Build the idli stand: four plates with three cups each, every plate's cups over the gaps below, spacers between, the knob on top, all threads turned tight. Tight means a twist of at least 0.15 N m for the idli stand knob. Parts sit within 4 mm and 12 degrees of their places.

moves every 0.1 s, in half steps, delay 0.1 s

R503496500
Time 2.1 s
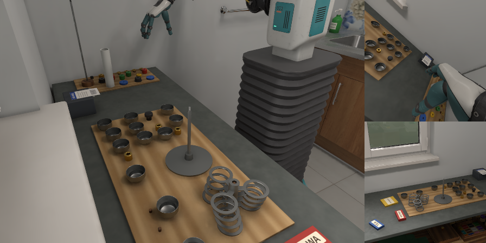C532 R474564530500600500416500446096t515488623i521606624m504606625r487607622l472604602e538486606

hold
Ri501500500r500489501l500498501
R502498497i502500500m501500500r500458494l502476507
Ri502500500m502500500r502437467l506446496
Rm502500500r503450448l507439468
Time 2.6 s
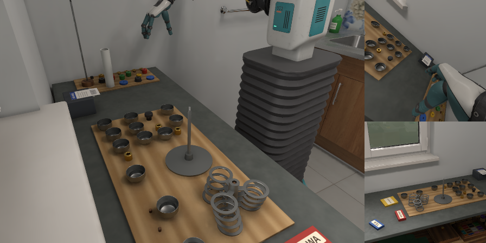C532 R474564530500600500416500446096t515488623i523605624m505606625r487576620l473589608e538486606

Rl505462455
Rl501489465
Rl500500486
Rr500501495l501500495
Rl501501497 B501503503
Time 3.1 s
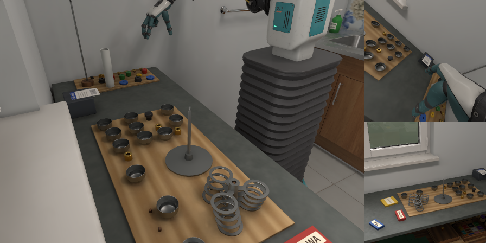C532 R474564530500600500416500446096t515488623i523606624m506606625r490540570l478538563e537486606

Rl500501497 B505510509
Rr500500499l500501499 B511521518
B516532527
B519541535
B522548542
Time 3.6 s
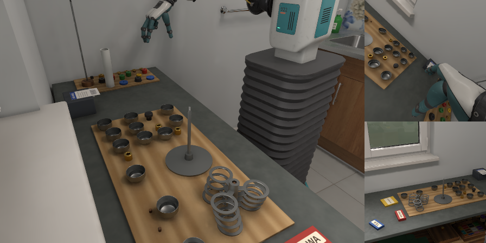C532 R476564509500600500420500440096t515488623i523606624m506606625r490540566l479539560e535485592

B525553547
B526557550
B527559551
B527559552
B526557550
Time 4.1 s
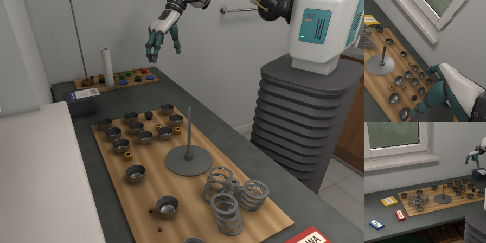C532 R487565450501600500432500427096t515488623i523606624m506606625r490540566l479539560e530486545

B524553547
B521547541
B518538534
B514529526
B510520518
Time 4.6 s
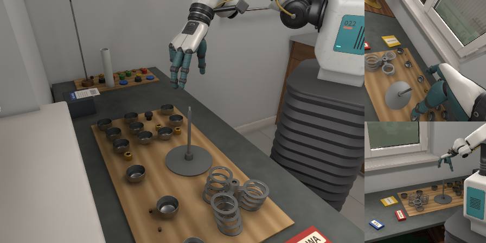C532 R506564402500600500444500417096t515488623i523606624m506606625r490540566l479539560e533487502

B505509508
hold
hold
hold
R505496496
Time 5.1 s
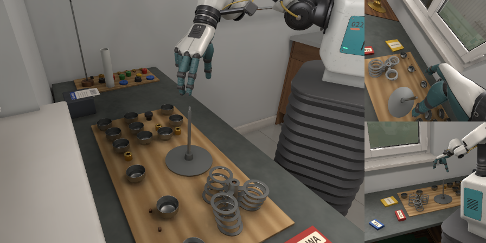C532 R509565397501600500446500416096t515488623i523606624m506606625r490540566l479539560e534487493

hold
hold
hold
hold
hold
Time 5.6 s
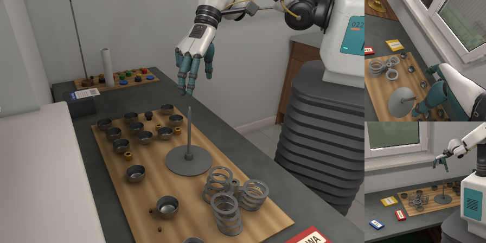C532 R509564396500600500446500416096t515488623i523606624m506606625r490540566l479539560e535486492

hold
R505498496494498498500t500508501i500489501m500492500
R506500492485498494500t500512501i500485501m500488500
R502504491477496488500t500513501i501487500m500488500
R499504492471496486500t500512500i501489500m500488500
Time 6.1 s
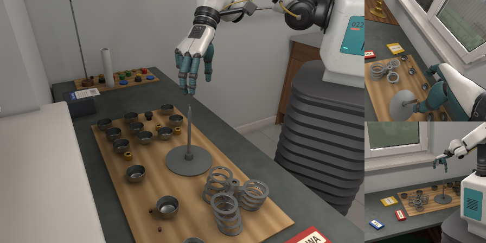C532 R510565395504600493447496415082t515497624i523593625m506597625r490540566l479539560e533491495

R496502492468498483500t500513500i500488500m500488500
R494502491467498480500t500512500i500488500m500488500
R494504491470498480500t500512500i500490500m500488500
R497508488473496480500t500509500i500495500m500495500
R502512484476494482500t500503500i500497500m500495500e499652502
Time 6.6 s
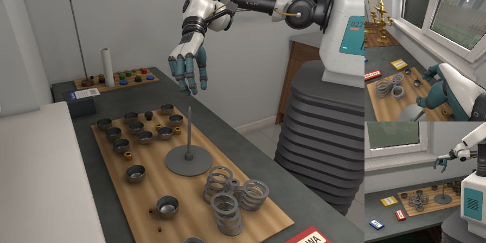C532 R508566392521592466447481417047t515516624i524576625m506578625r490540566l479539560e527523508

R507512480480490483500t500502500m500497500e504634491
R512514474484486485500t500505499i500496499m500495499r500500499l500500499
R517516468487484488500t500501500i500499500m500498500r500499500
R522516461489480492500i500501500
R524520458492478497500
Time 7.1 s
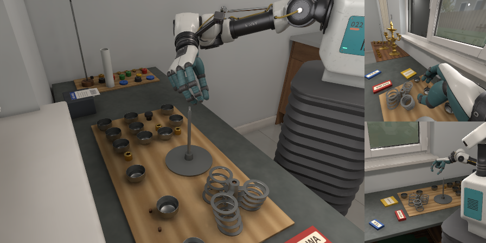C532 R511570385538581456454475415038t515520624i524573625m506574625r490540566l479539559e528559502

R520528453499478502500
R516534449504480505500r500501500
R512544444510480507500
R513556442516482509500
R523564440521482508500
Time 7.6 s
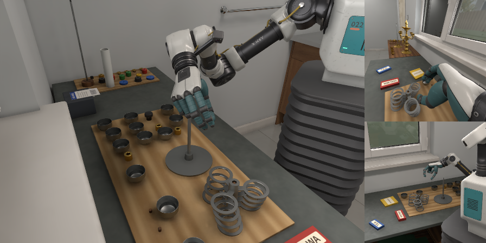C532 R515580372544583466472476407040t515519624i524574625m506574625r490540566l479539559e535585475

R534568438526480509500
R546560442527478508500
R556552449524478505500
R548534463518482503500
R534518478513486502500
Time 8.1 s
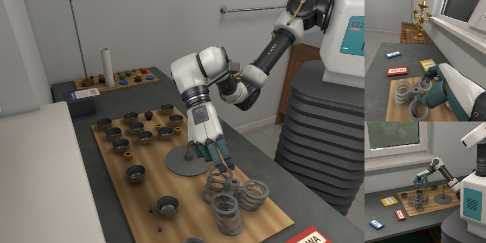C532 R525597358543590493492496400040t515519624i524574625m506574625r490540566l479539559e550593441

R519506492
hold
hold
hold
hold
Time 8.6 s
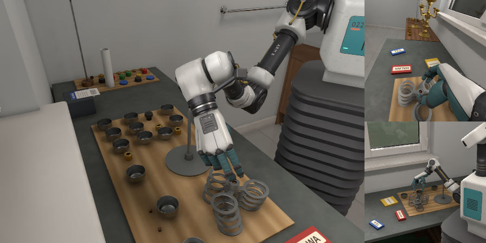C532 R528599357542591498496500400040t515519624i524574625m506574625r490540566l479539559e554592434

hold
hold
R504494501
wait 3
R506514499
R506532499
R506542499
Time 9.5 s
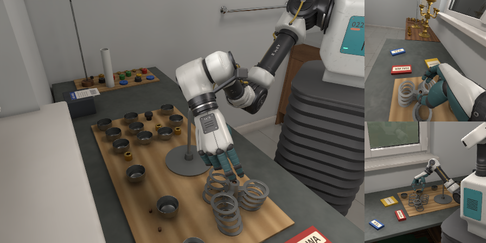C532 R529600357542591498496500400040t515519624i524574625m506574625r490540566l479539559e555593435

R506542499
R506540499
R504532501
R503516500
hold
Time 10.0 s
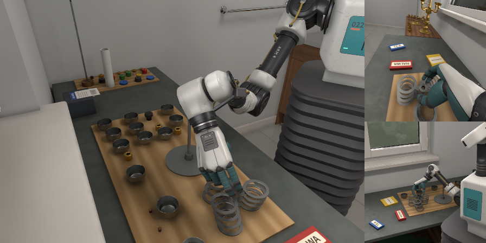C532 R529611356542591498496500400040t515519624i524574625m506574625r490540566l479539559e558596437

hold
Rm500501500
Rt500506500i500495500m500494500
Rt500512500i500488500m500488500
Rt500512500m500488500
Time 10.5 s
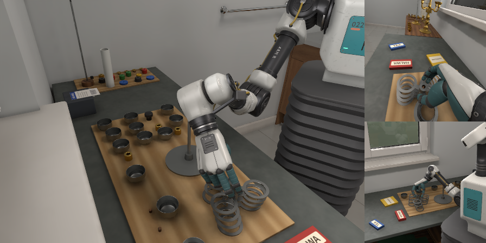C532 R529612356542591498496500400034t515522624i524572625m506571625r490540566l479539559e558596437

Rt500503500i500499500m500499500
Rt501507497i499499499m500499498r500500498l500500499
Rt501513495i499497498m500496497r500500497l500500497
R503494500t501513496l501500497
R503478500t501513496i499496499m500495498r500500497
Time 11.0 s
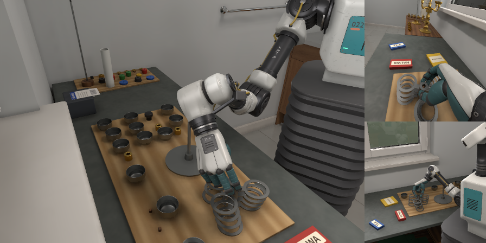C532 R529612356542591499496500400019t516530623i523564624m506564624r490540564l479539557e558596437

R503460500t501514496i499495499m500494498r500500497l501501498
R502452504t502516495i499494498m500493497l500500498
R502456511i499493498r500500497l500500498
R501448526t502517495i499491498m499490497l500500498
R501436538502498501500r500500497l500501498
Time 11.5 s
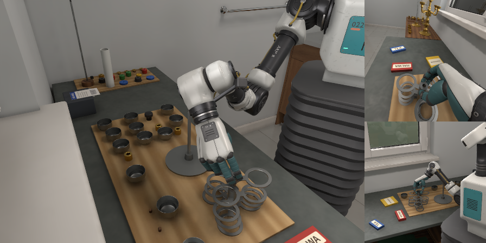C532 R529604358542591498496500400018t515531623i523564624m506564624r491540560l479539554e556595436

R499426554l500501498
R496420565503500500500
R488420576t501518494r499501499l500501499
R480426580500500500500
R466438582499500502500
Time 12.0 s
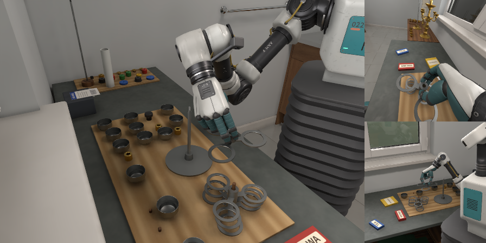C532 R527585374541591500496501400018t515531623i523564625m505564625r490541557l478541552e544591448

R453448582499502502500r500501499l500501499
R440462580
R432474574498502499500
R435490564i499491497r500502499
R443502552
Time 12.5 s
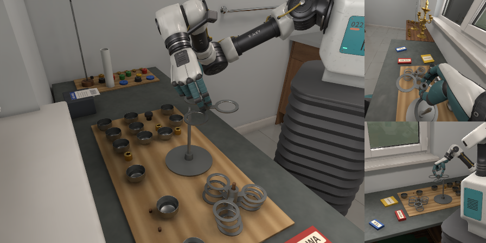C532 R512575395541591498495500400018t515531623i523564625m505564625r490542556l478542551e528574476

R458508539
R474508528
R488504516
hold
hold
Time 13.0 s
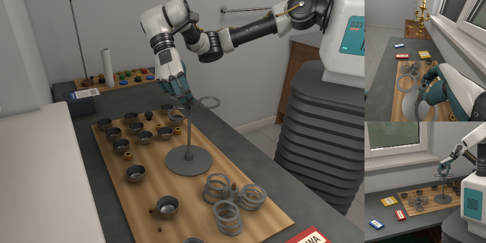C532 R503578403541591498495500400018t515531623i523564625m505564625r490543556l478542550e526567487

hold
hold
R506498502495504506500
R508502503489506512500
R508508506489504512500
R506512505494502508500
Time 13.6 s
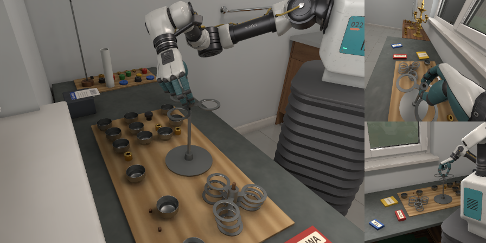C532 R504579403536593493493495400018t515531623i523564625m505564625r490543556l478542550e526563493

R504518501
R501520498
R501522498
R503526500
R503536500t502517494m500490495
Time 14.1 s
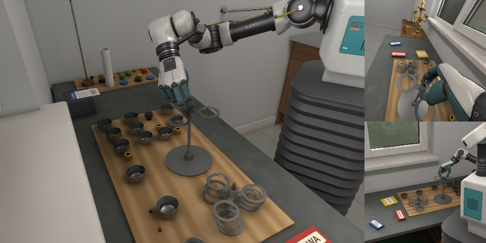C532 R504585403534594491492493401018t515531623i523564625m505564625r490543556l478542550e527562498

R503550500
R503560500
R502566501
R502570501
R503570500
